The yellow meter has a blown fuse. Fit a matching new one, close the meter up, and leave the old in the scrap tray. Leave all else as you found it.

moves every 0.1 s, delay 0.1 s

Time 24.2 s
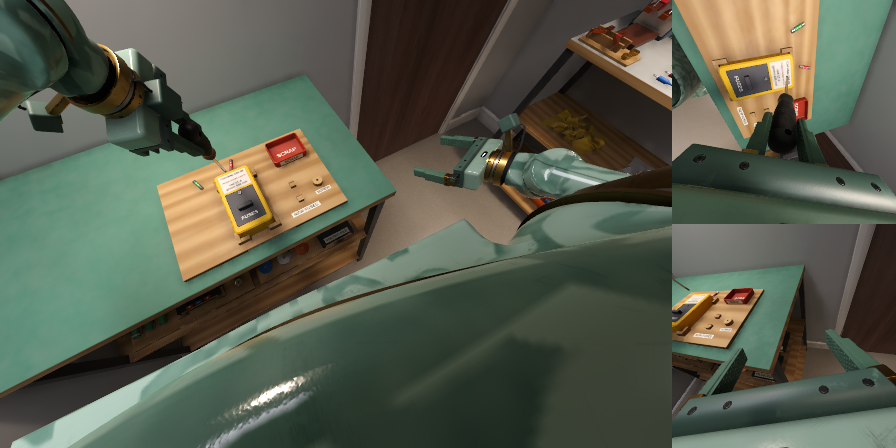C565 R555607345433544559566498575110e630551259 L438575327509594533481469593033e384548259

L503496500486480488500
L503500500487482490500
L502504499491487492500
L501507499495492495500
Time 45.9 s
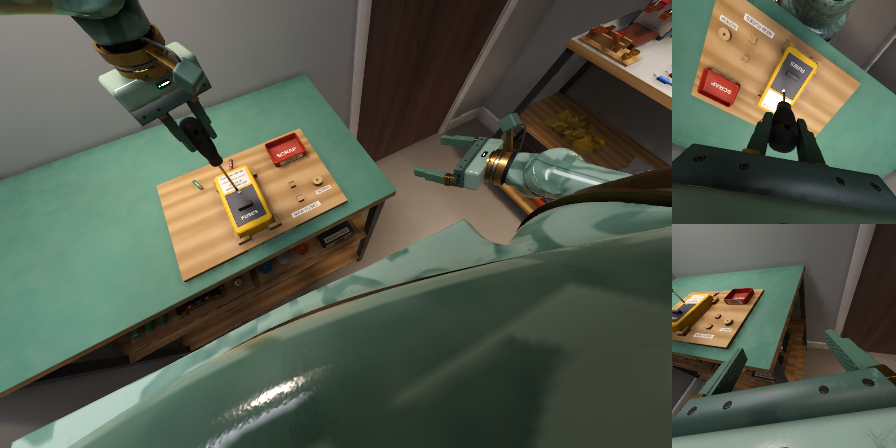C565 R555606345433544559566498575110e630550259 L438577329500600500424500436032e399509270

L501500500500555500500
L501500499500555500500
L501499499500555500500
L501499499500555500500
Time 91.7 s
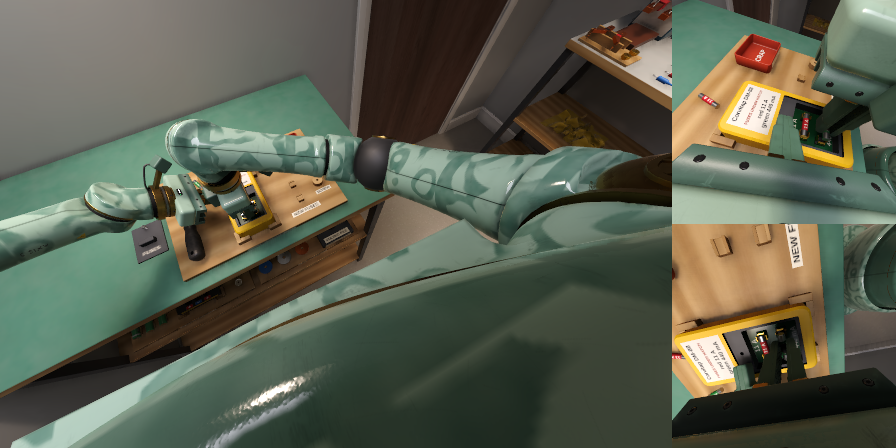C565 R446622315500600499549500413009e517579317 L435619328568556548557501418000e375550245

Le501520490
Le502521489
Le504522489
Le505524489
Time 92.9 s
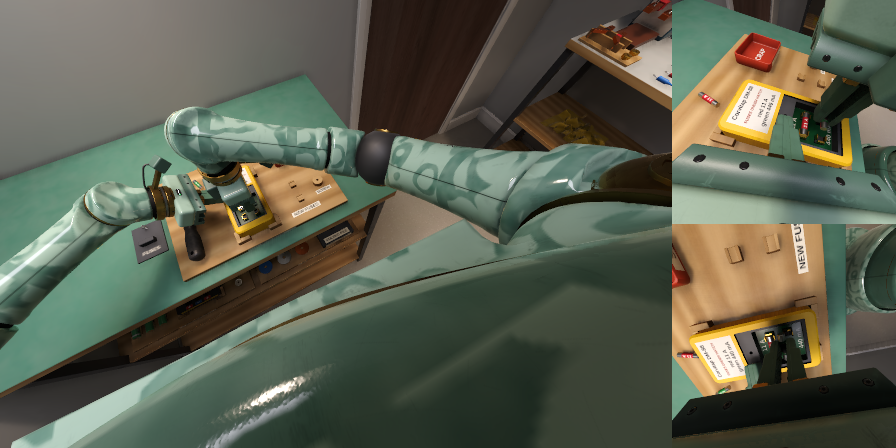C565 R447619319500600499549500413009e518577318 L435619327567557547557500418000e380573233

R515498549 L499490501498498500500
R517501554 L494492503494492500500
R517501555 L489493506490484501500
R518502555 L484496509485476501500
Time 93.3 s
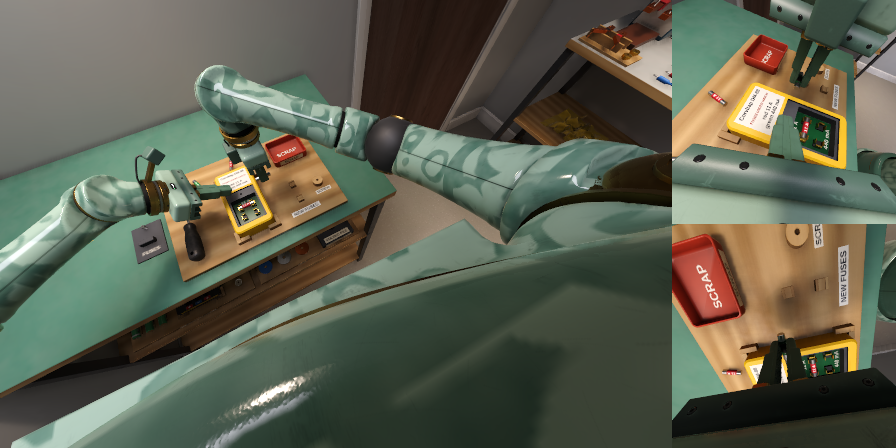C566 R454618340500600499549499413009e523575322 L434616329563560550565495424000e378570233

R517502554 L479498511480470501500
R515505547 L477499512478466501500
R513508540 L476499512477464501530
R509508528 L476500511477464501500
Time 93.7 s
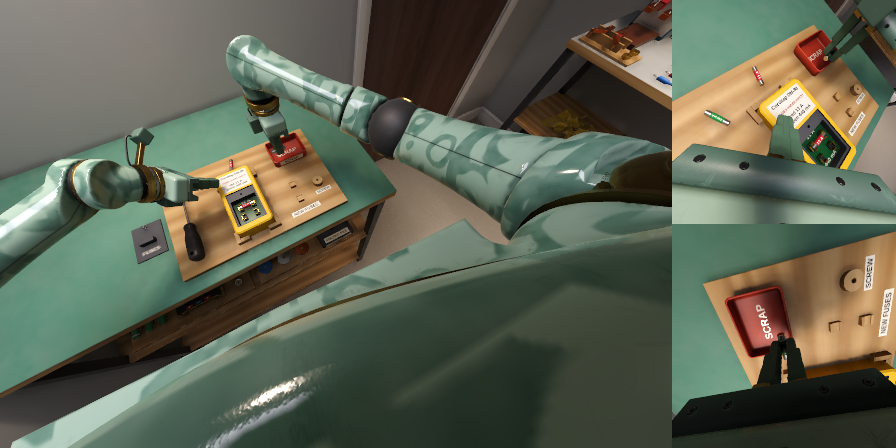C566 R461620362500600498549499413009e524570326 L425615333538577552591480464000e377563237

R505506518 L476501510476464501500
R502504508 L476502508477465501500
L477502508477464501500
L479504507477465501500
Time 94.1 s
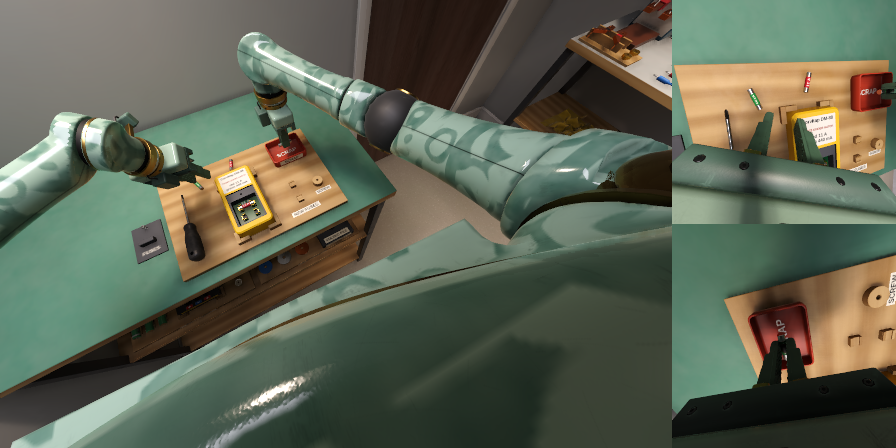C566 R463623369500600499549499413009e522567327 L414616338513593535595478524030e380558249

L481505506478468501500
L484511504481472501500
L488517503485477501500
L492518501490486501500
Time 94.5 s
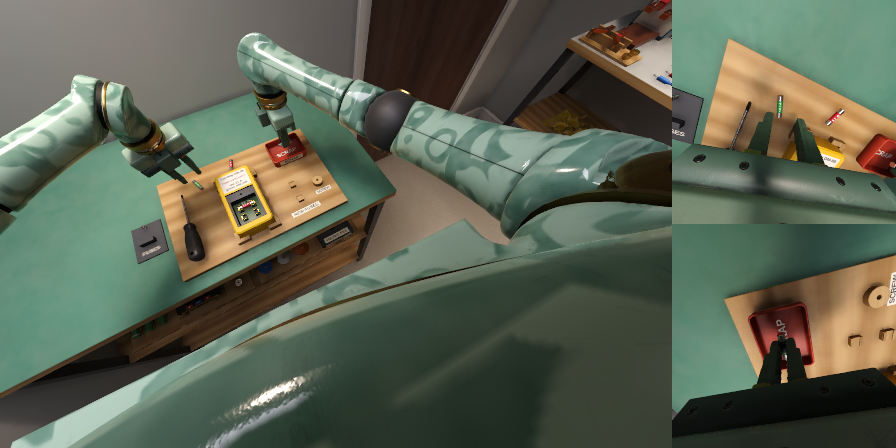C566 R463623369500600499549500413009e522567327 L406620341501600508573493568030e390554264

L496515500495493501500
L499509500498497501500
hold
L500500500500500500500
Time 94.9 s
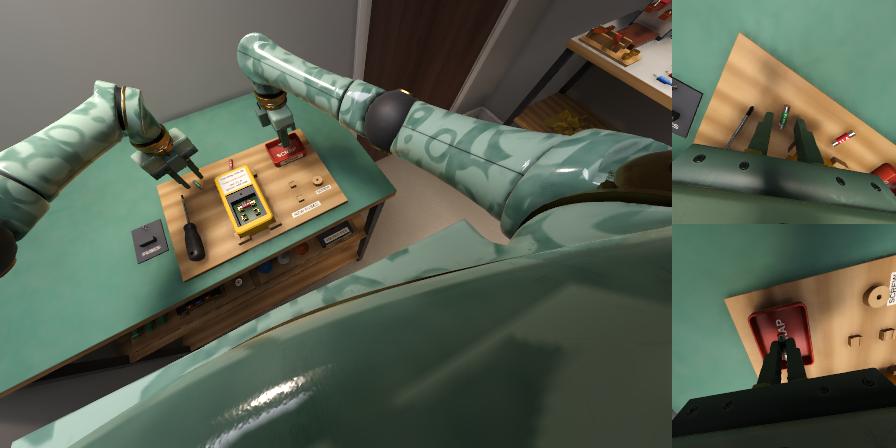C566 R463623369500600499549500413009e522567327 L404625341500600500565500576030e397555270

hold
hold
R500505499
R500511499
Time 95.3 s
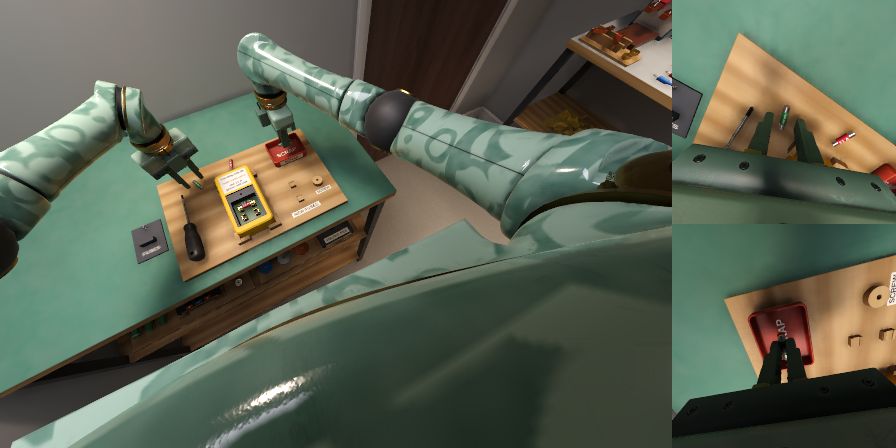C566 R463623369500600499549500413009e522567327 L404625341500600500565500576030e398555270

R500516499
R500517499
R500513500
R500507500501500500511
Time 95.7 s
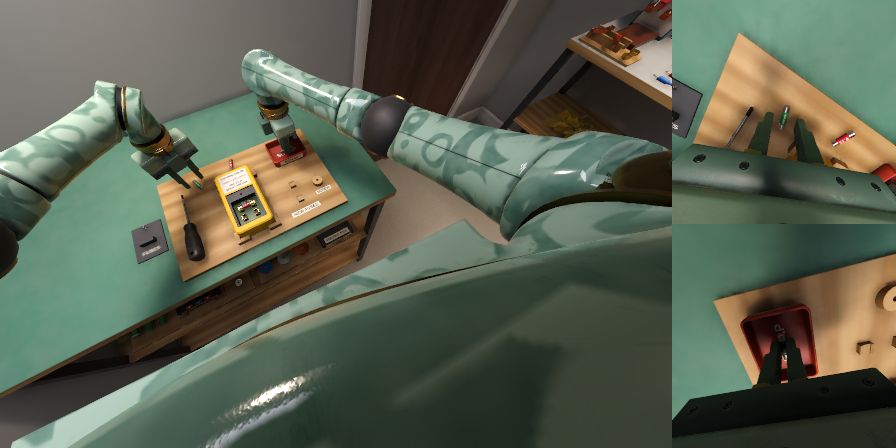C566 R463630369500600499549499413009e520568325 L404625341500600500565500576030e398556270

R500503500
hold
hold
R500500499
R500495499
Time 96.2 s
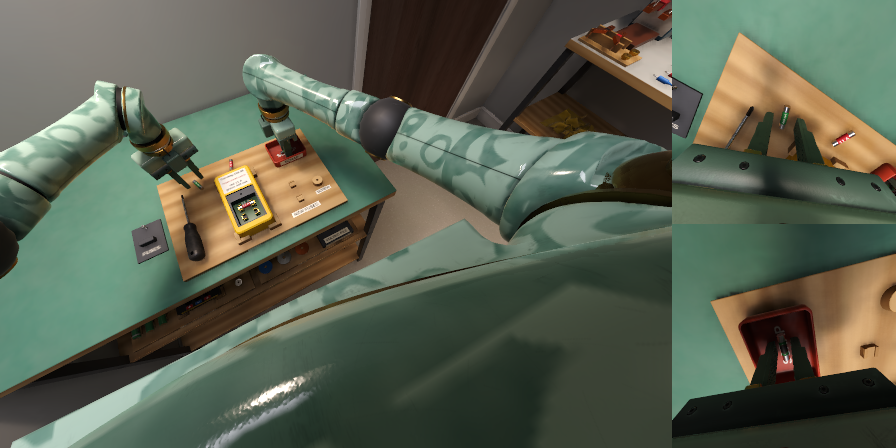C565 R463631369500600500549500413020e520569325 L404625341500600500565500576030e398556270

R500488499
R502478498501500502500
R506471496503500504500
R511474491507500508500
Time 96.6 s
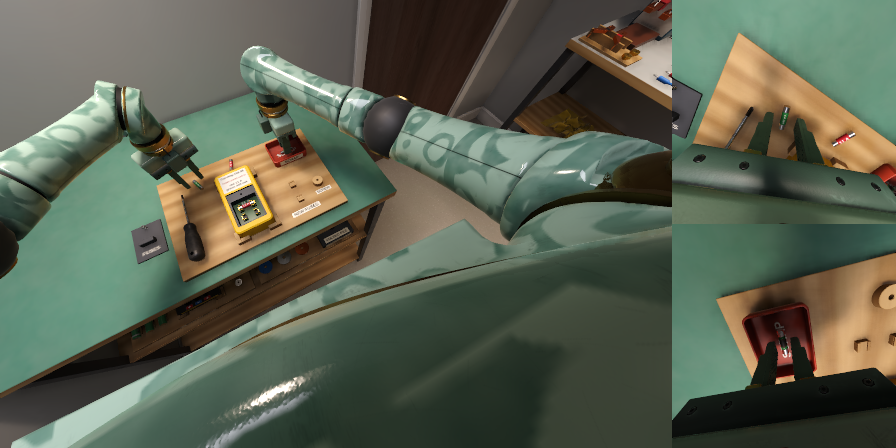C566 R463626368499600501549501413020e523569326 L404625341500600500565500576030e398556270

R516478486510500513500 L501499499500500500490
R521481481512500516500 L501501499
R525483477515500519500 L501505500
R526483474516500521500 L502509500
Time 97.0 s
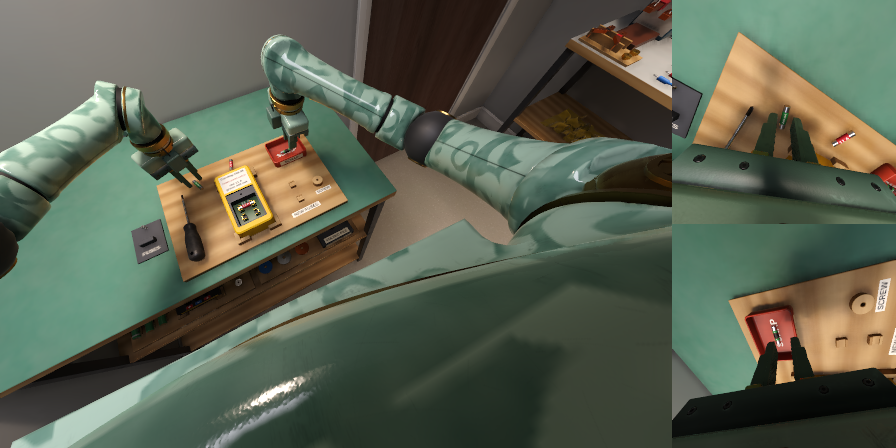C566 R469615363481597515546523414020e545578327 L404625341500600500565500576020e398556270

R526482474516500522500 L502510499
R523484477514500519500 L501510499
R517488482511500514500 L500508499
R510492490507500508500 L500504500
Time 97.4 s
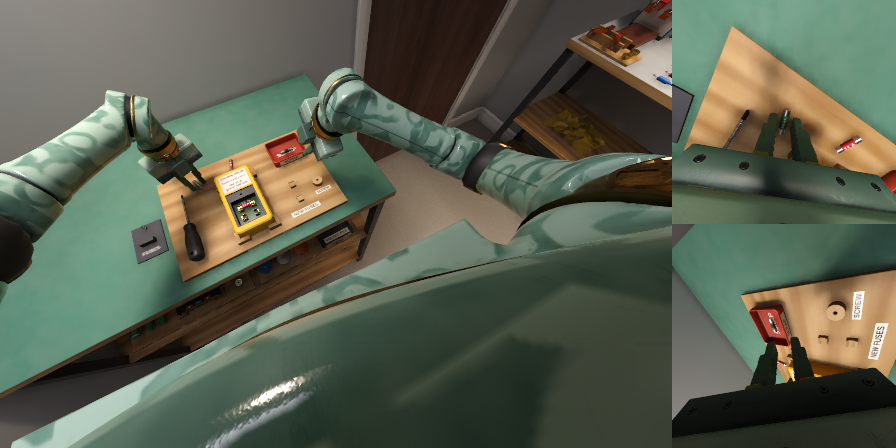C565 R480608352454580537534555424020e572587318 L404630341500600500565500576020e399558271

R504497496
hold
R500500500
hold
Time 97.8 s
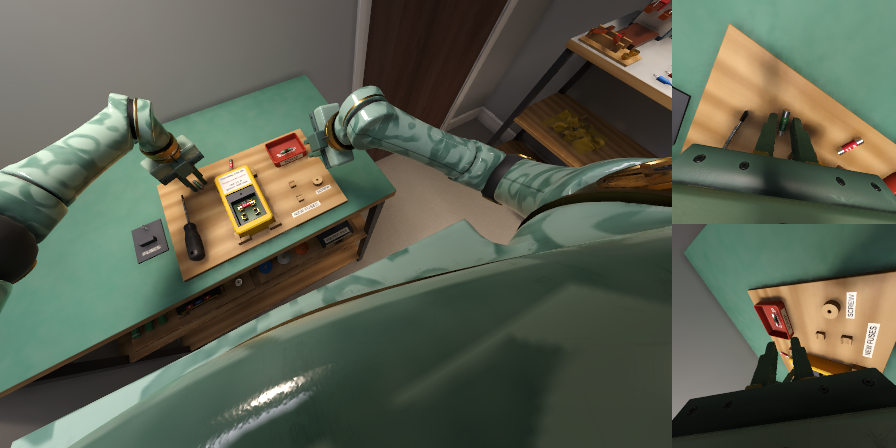C565 R483606350448575542530562427020e579588314 L404630341500600501565499576020e399558271

L499501500
L499500500
L499499500500500500480
hold
L500499500
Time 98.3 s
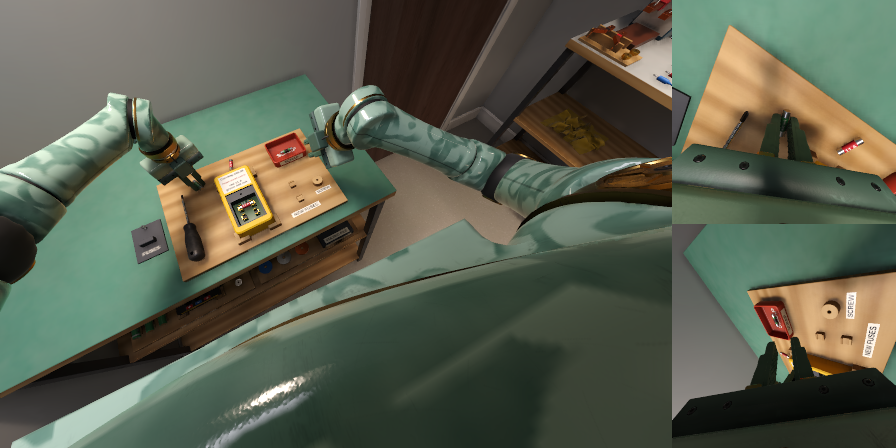C566 R483606350448575542530562427020e579588314 L404630341500600500565499576009e399558270

hold
L501497500
L500492499
L500484499
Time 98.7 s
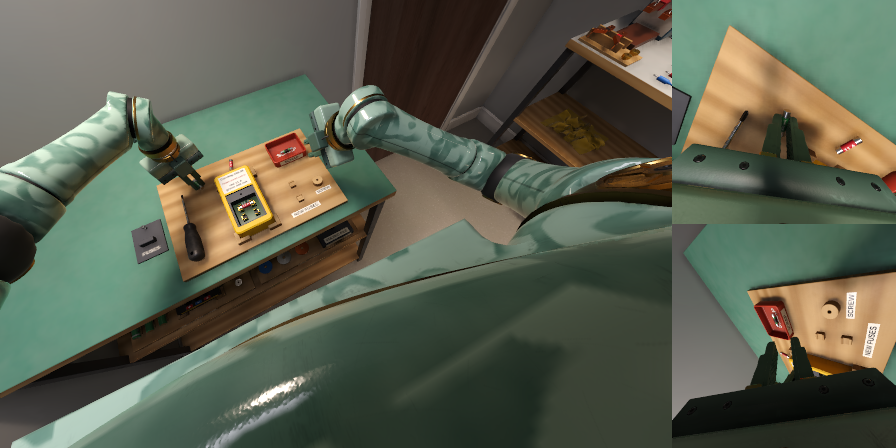C566 R483606350448575542530562427020e579588314 L404629341500600500565499576009e399558271

L501476499
L505473497500496500500
L512476493500490500500
L521483487500483500500
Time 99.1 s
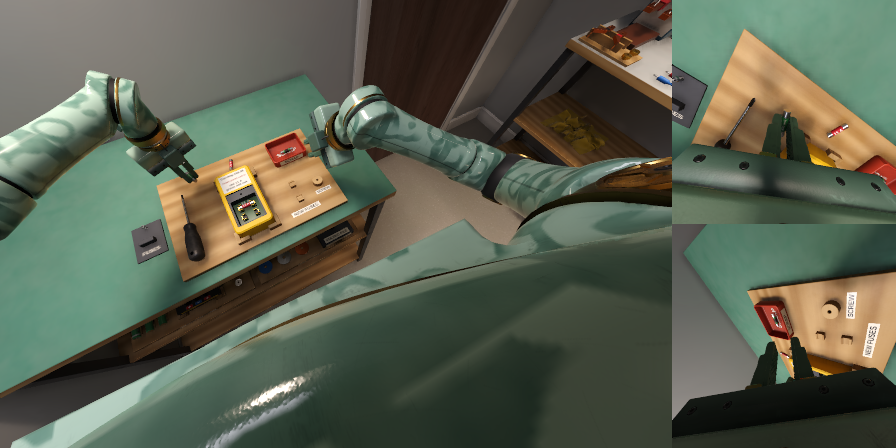C566 R483606350448575542530562427020e579588314 L406619340500600501561499579009e396553269

L530491481499475500500
L536496478499469500500
L539498477500468500500
L538499477500468499500
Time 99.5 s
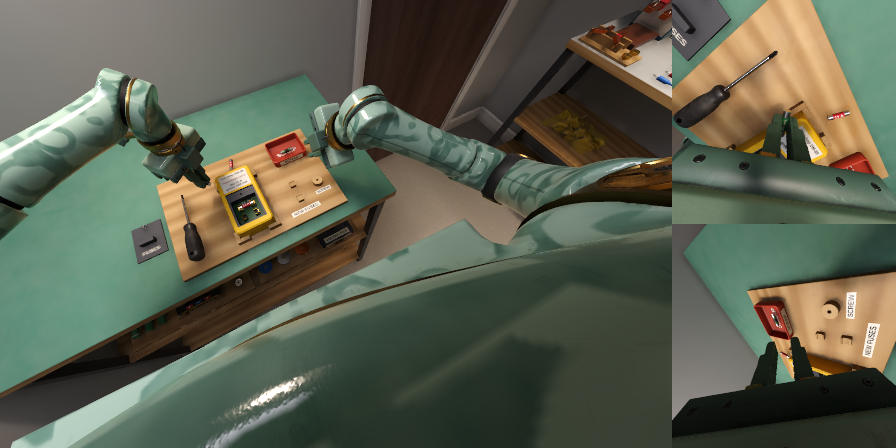C565 R483606350448575542530562427020e579588314 L419616332499600501527499596009e391553266

L538500476500467499500
L537501477500467499500
L536502479499468500500
L533504481499472500500e507508503
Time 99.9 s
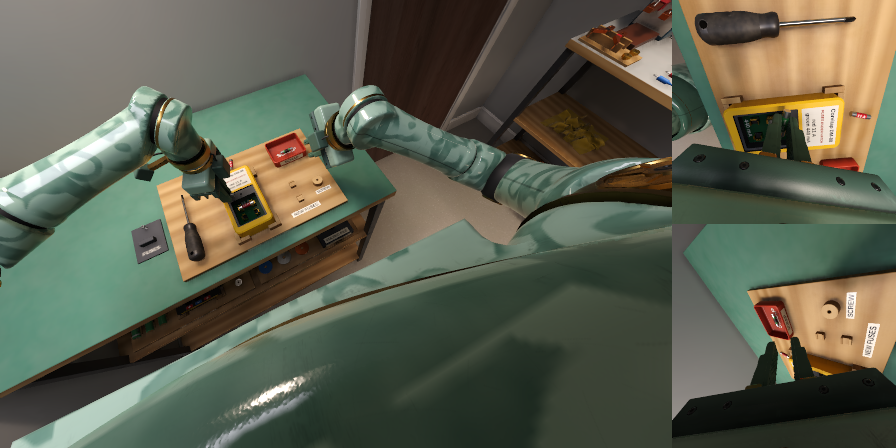C565 R483606350448575542530562427020e579588314 L436616322500600501477499597009e392559263

L526507485500479500500e505504503
L517509489500487499500e504504501
L509509494500494499500e503504500
L504506498
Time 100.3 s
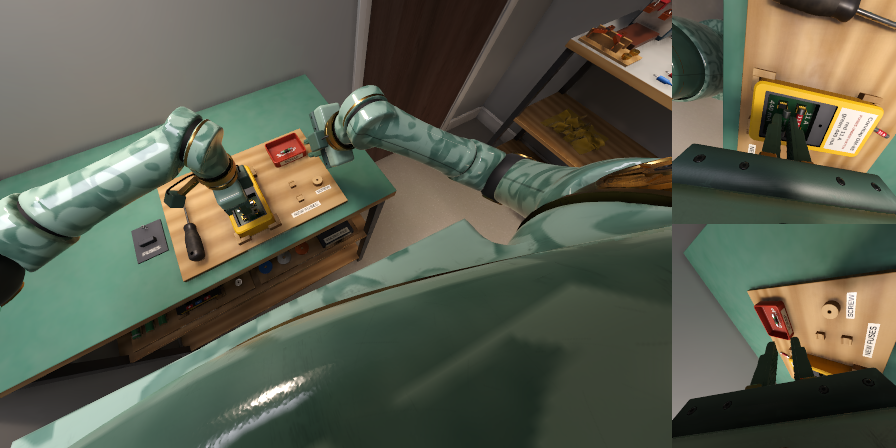C565 R483606350448575542530562427020e579588314 L445620316500600501452500588009e394562264

L501503499
hold
hold
hold
L500502499
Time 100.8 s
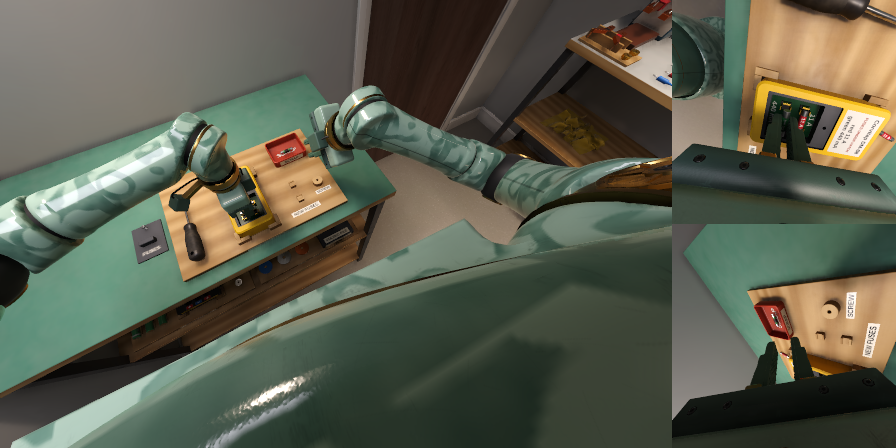C565 R483606350448575542530562427020e579588314 L446621316500600501451500587009e395563264

L500504498
L500506499
L501506499
L501506500
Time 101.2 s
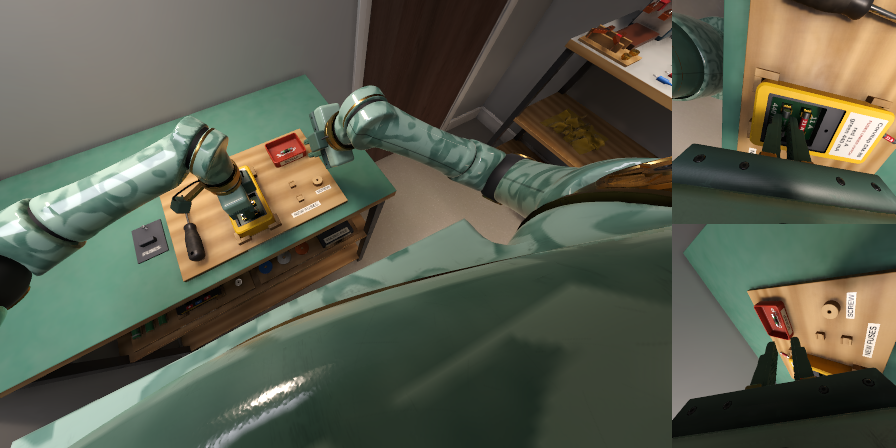C565 R483606350448575542530562427020e579588314 L446623315500600501451500587009e395564264

L500506500
L500508499
L500511499
L500514499
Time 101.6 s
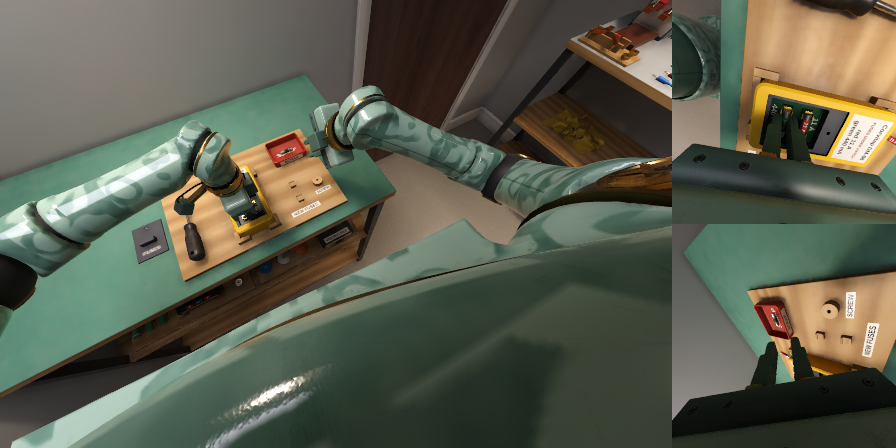C565 R483606350448575542530562427020e579588314 L446624316500600501451499587009e395565264

L500515499
L500511499
L500500501500500500500
hold
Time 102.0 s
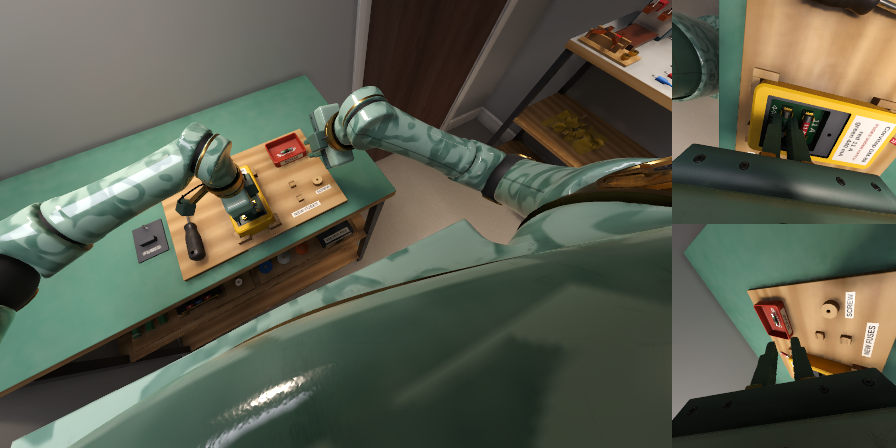C565 R483606350448575542530562427020e579588314 L446625316500600501451499587009e395566264

hold
hold
hold
hold
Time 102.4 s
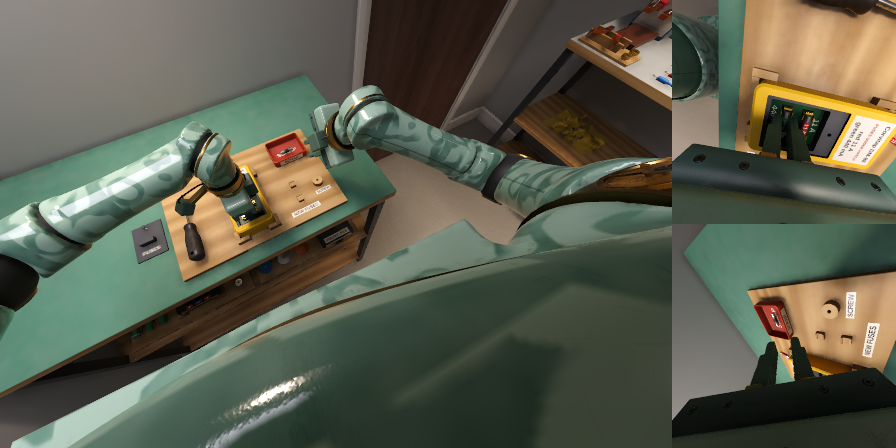C565 R483606350448575542530562427020e579588314 L446625316500600501452499587009e395565264

L500499500
hold
L500498500
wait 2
L500500500
L500502500500500500510
L500502500500500500508
hold
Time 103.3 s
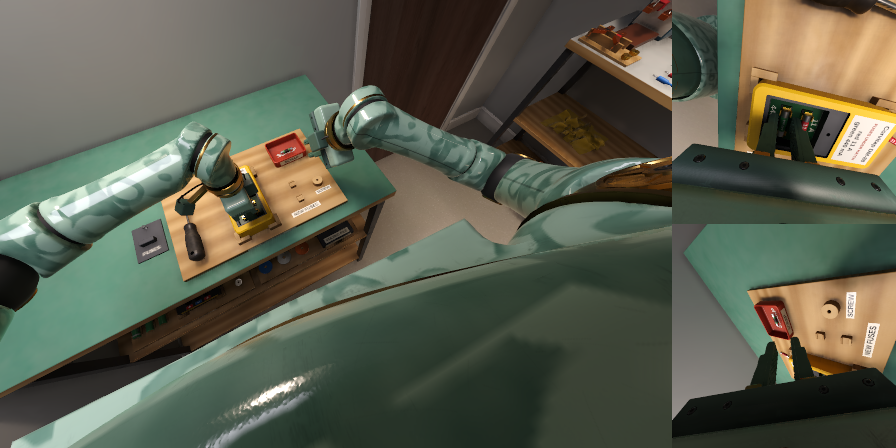C565 R483606350448575542530562427020e579588314 L446625316500600501452499588018e395565264

hold
L500499500
L500495500
L500490500
L500483500
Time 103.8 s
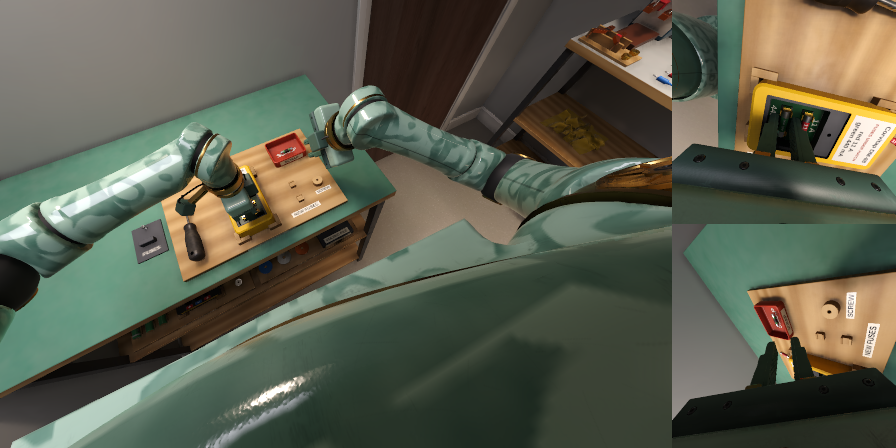C566 R483606350448575542530562427020e579588314 L446625316500600501452499587017e395565264

L501479499
L500481499
L500487500
hold
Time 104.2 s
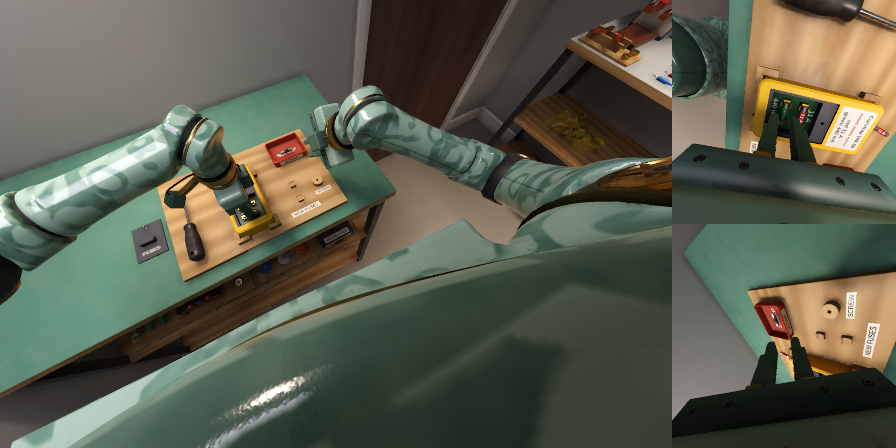C565 R483606350448575542530562427020e579588314 L446617316500600501452499587017e394561265

L501498500
hold
hold
hold
Le497488503
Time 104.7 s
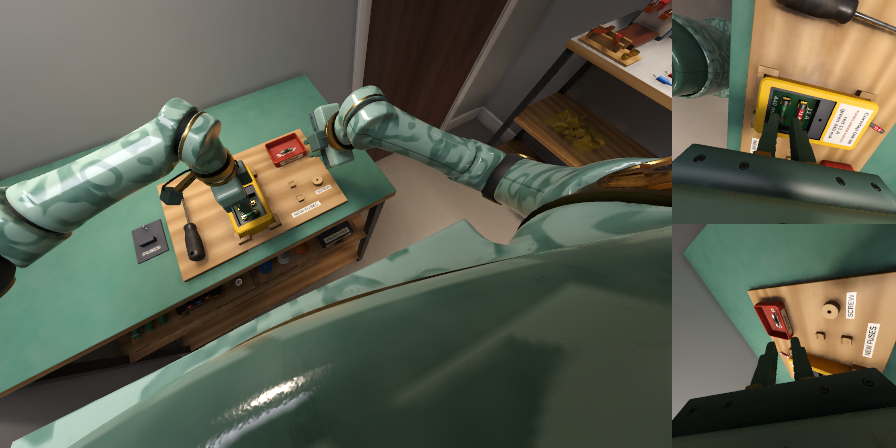C565 R483606350448575542530562427020e579588314 L446615316500600501452499587017e394560265

Le496475506
Le496470507
Le498469508
L500500499500500500535e500469508
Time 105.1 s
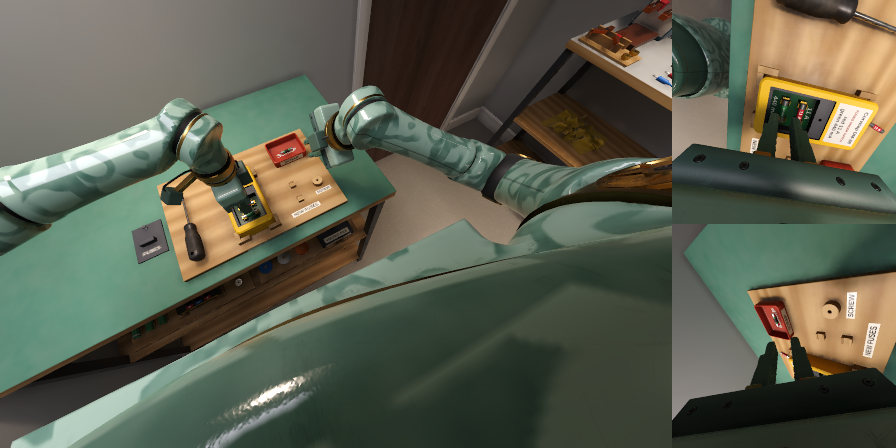C565 R483606350448575542530562427020e579588314 L446616316500600501452499587017e393552267

L496499500501503499500e498477502
L490498501501508498500
R500500499 L481497502502515496500
L473497503504523493500
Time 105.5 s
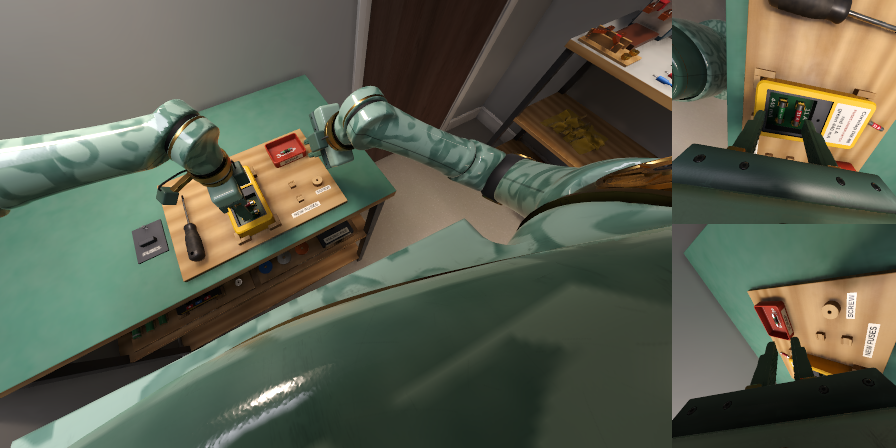C565 R483607350448575542530562427020e579588314 L444615316501600502456499590052e391542268

L468497503506528491500
L465497502508530491500
L463498500510530490500
L465499499512528490500
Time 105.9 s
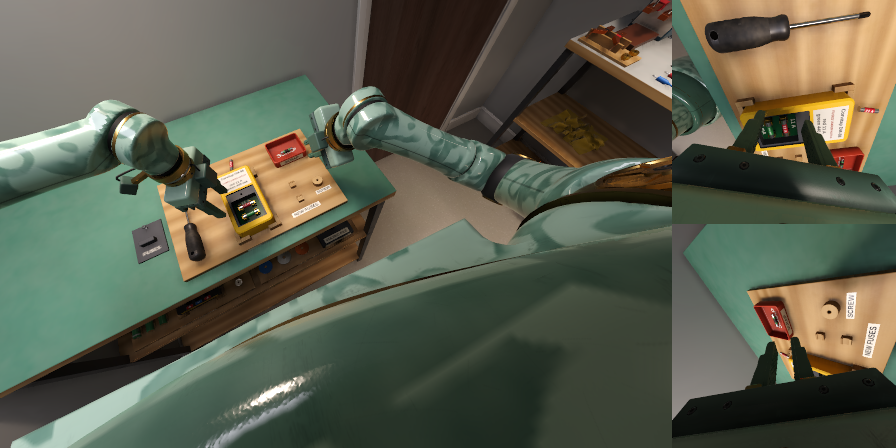C565 R483607350448575542530562427020e579588314 L431614318515599507494494600052e381542257

L466499498514526490500
L468499496515525490500
L468498494519523491500
L470498492522520493500
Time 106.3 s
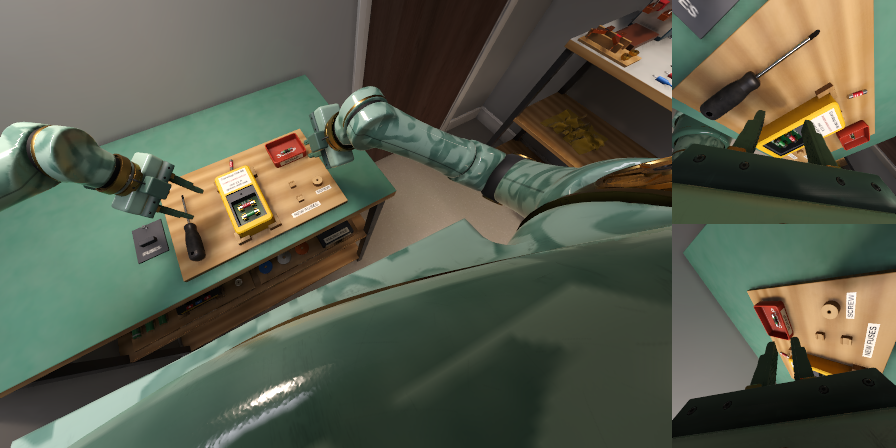C565 R483607350448575542530562427020e579588314 L416614317535592517531472591052e373545242

L471499490525518496500
L473501487528515498500
L475504484530511502500
L477506483531506506500
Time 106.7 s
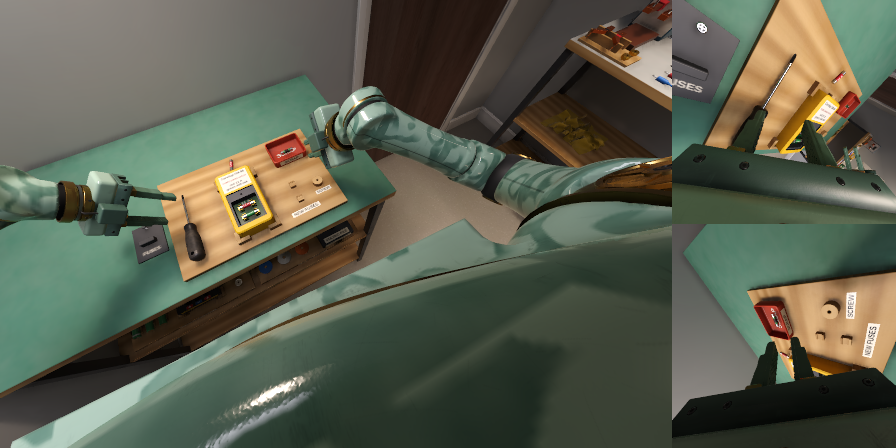C566 R483607350448575542530562427020e579588314 L403614313549579537549440562052e368550223

L481507483529501510500
L485508483527497512500
L488508486523495513500
L490507489517494512500
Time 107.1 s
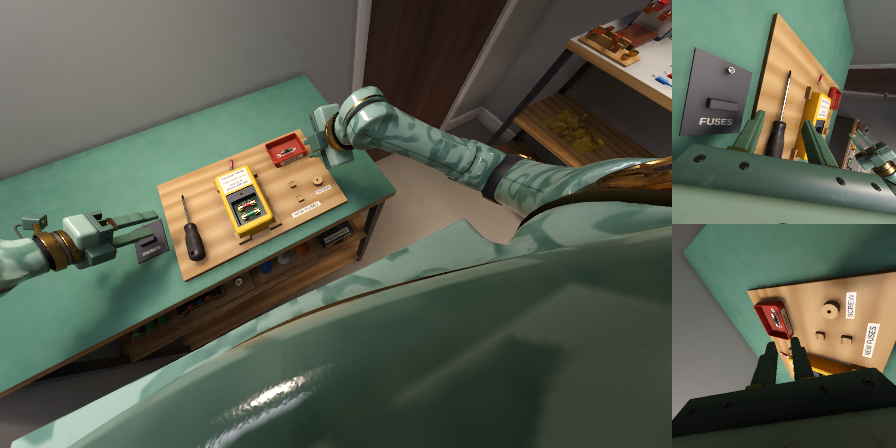C565 R483607350448575542530562427020e579588314 L394617306541562567561427531052e369553203

L493506493512494511500
L496505496508495510500
L498504497505496509500e495486507
L498503498504495509500
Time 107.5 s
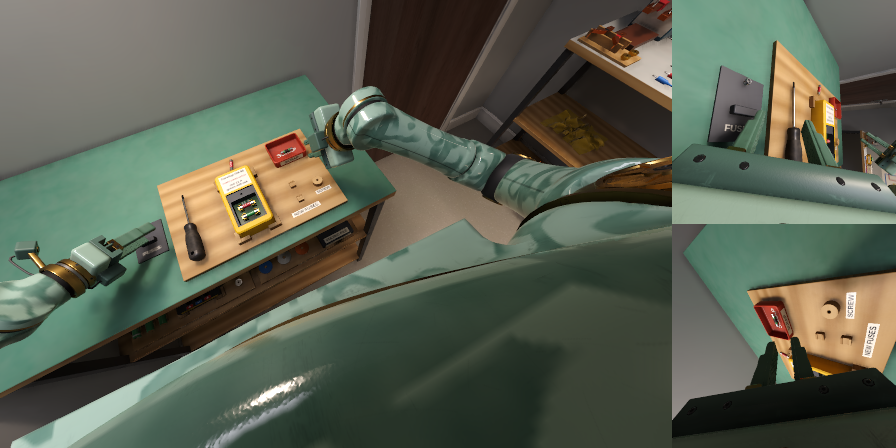C565 R483607350448575542530562427020e579588314 L390620302525553581571433522052e370553196

L496502498503495509500
L496504497500495511500
L496504498499494513500
L495503499497493514500
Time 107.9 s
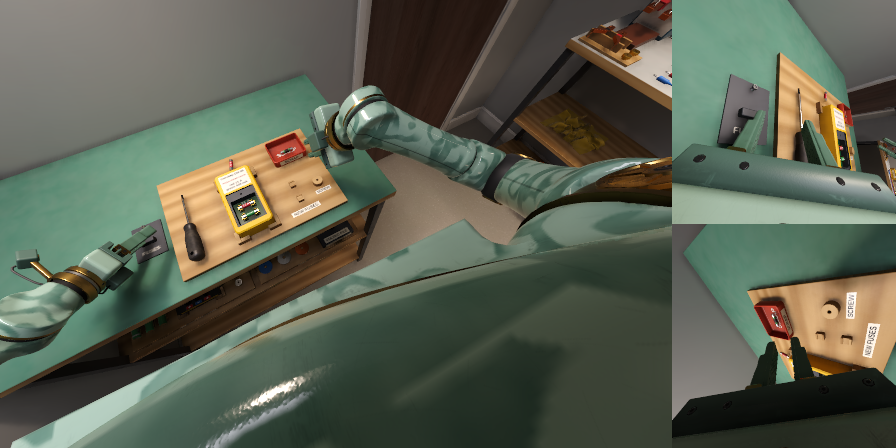C565 R483606350448575542530562427020e579588314 L389621301511552585578443525052e367546201

L495504498494492516500
L494505498492492518500e499501514
L492505498490493519500e500505515
L491506498488494520500e500504520
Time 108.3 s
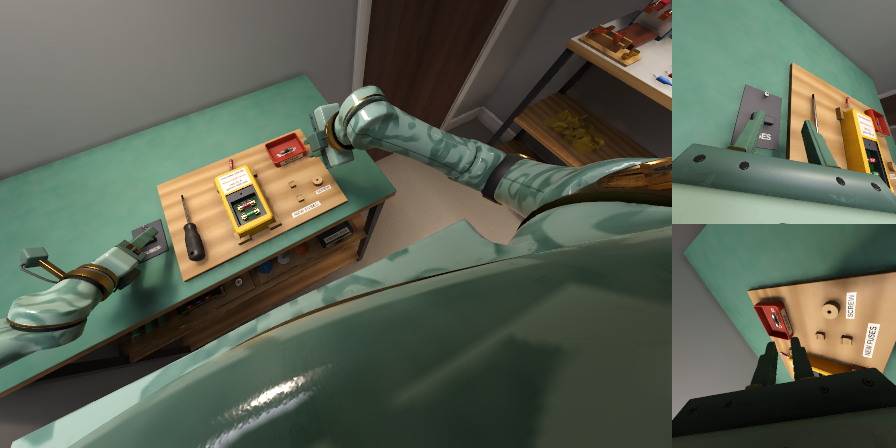C566 R483606350449575542530562427020e579588314 L386623301488558581586465538052e367545207

L492505499488495518500
L494503499491496514500
L495501499495497509500
L498501499498499504500
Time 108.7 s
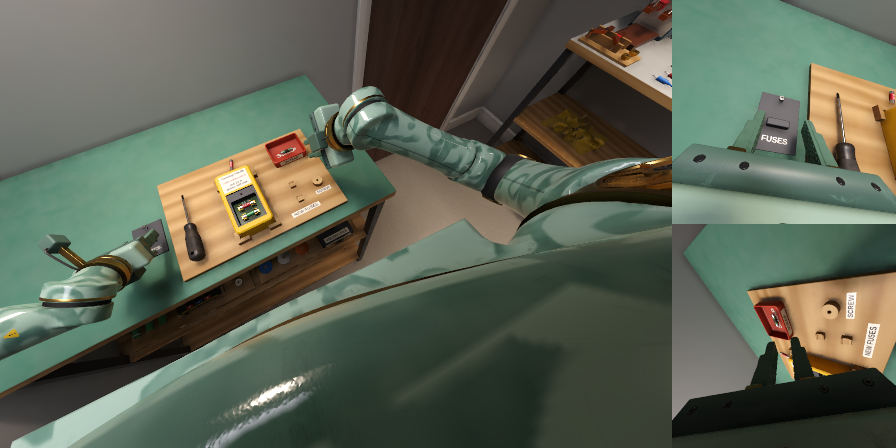C566 R483607350449575542530562427020e579588314 L383625300466564569588496547052e367547215

hold
hold
L500499500
hold
hold
L500499500
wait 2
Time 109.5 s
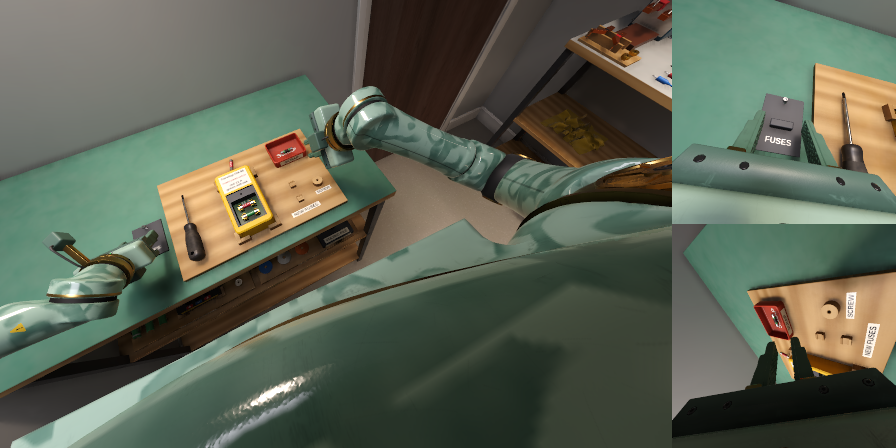C565 R483607350448575542530562427020e579588314 L382625300463564567588500548052e367547217

L500501501
L499505502
L498509503
L497511504
L498509503
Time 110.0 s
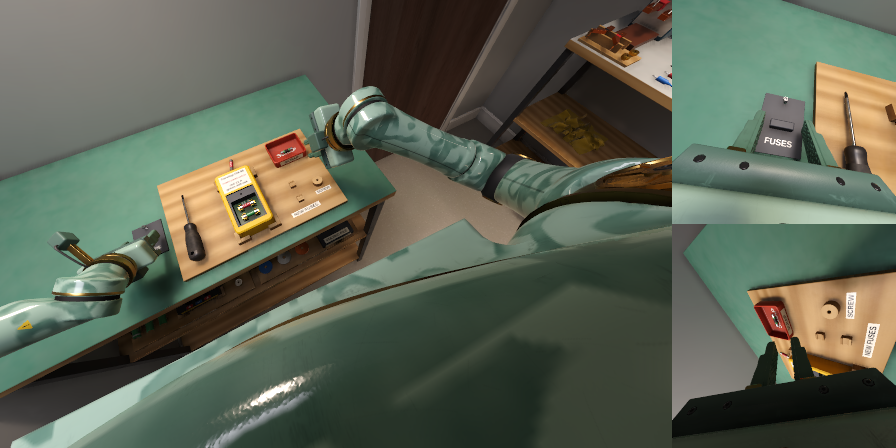C565 R483607350449575542530562427020e579588314 L382628301463564567588500548052e367548218

L499506502500500500460
L500503501500500500460
L500500500500500500465
hold
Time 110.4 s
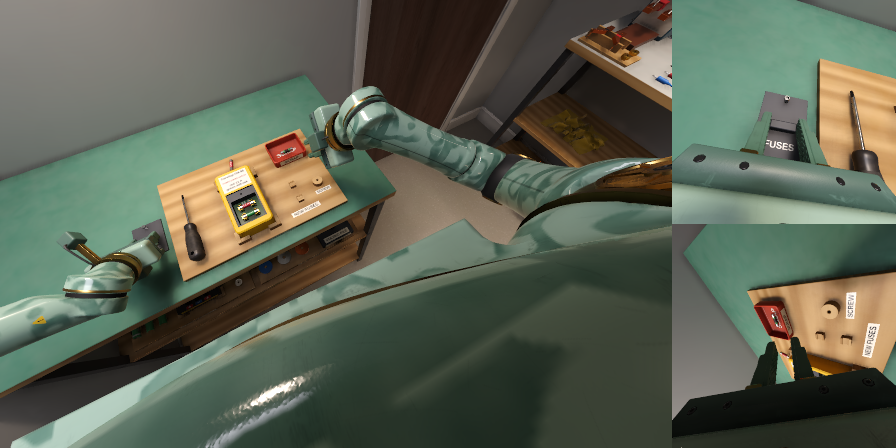C565 R483607350448575542530562427020e579588314 L381630302463564567588500548035e368550220

hold
L500496500
L501490500
L505479501
L510471503
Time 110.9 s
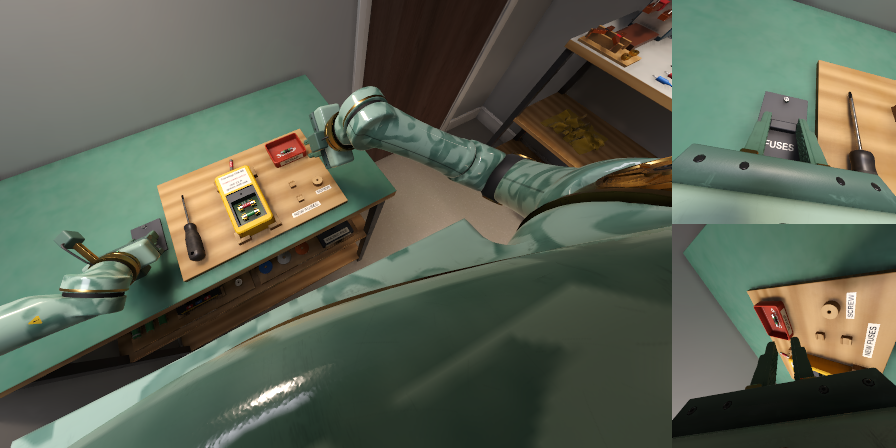C565 R483607350449575542530562427020e579588314 L381629302463564567588500548035e368549219

L519469506e499488507
L529471510
L541480513
L550489515
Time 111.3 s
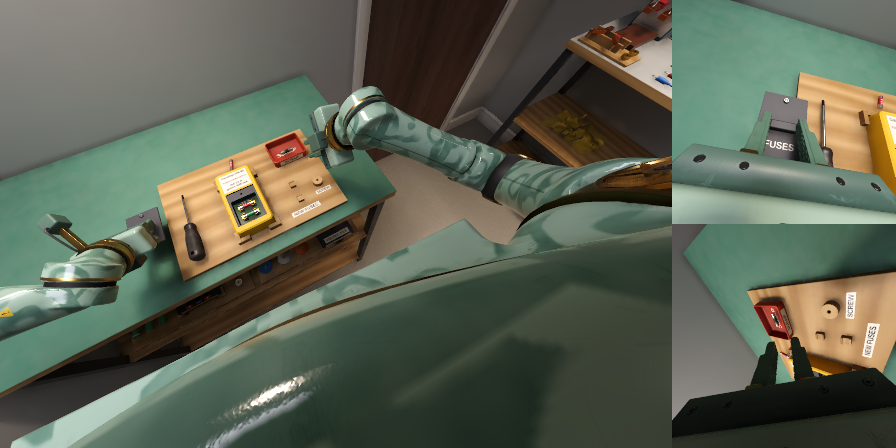C565 R483607350449575542530562427020e579588314 L389616305463564567588499548035e367544222

L556495517e518516553
L557497518e523517555
L558497518e529520553
L558498518e534522549
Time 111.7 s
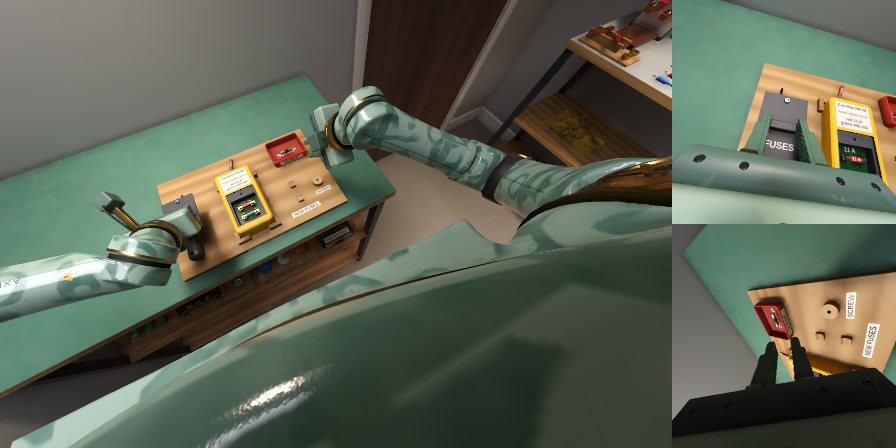C565 R483606350449575542530562427020e579588314 L413613312463564567588500548035e374550243

L554499516e537521542
L549501514e537519536
L536504511
L523508507
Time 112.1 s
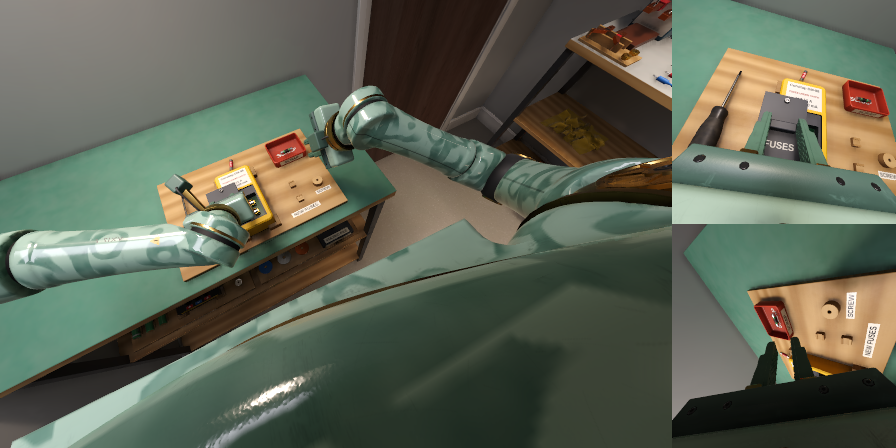C565 R483606350449575542530562427020e579588314 L436613319463564567588500548035e390559262

L511507503
L504505500
L501502500
hold
